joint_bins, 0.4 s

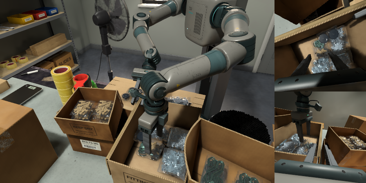R joints 86 -18 -104 65 -153 34 -104, 686 431 206, 58 69 -43, 77 -64 0, 33. L joints 95 54 -106 53 100 -82 -54, 689 607 147, 0 0 -100, -80 -61 0, 80. Torso joints 678. Camera 876 1017 714, -25 -77 -59, -94 34 -5

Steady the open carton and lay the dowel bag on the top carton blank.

128 128 128 128 128 128 128 55 126 127 122 126 132 134 127 160 127
